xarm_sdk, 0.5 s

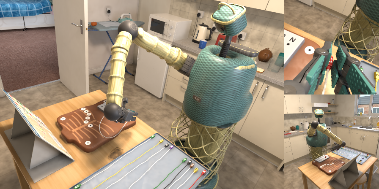R 600 -146 137, -79 -22 -57, -27 96 0, 11. Base. Camera 1241 535 846, -61 -60 -51, -75 65 12
arm.set_servo_cartesian([599.9, -145.5, 136.7, -179.8, -55.4, -164.6])
arm.set_gripper_position(85)
base.move(0.0, 0.0, 0.0)

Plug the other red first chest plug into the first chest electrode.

arm.set_servo_cartesian([642.1, -186.4, 207.8, -179.9, -33.5, -167.4])
arm.set_gripper_position(0)
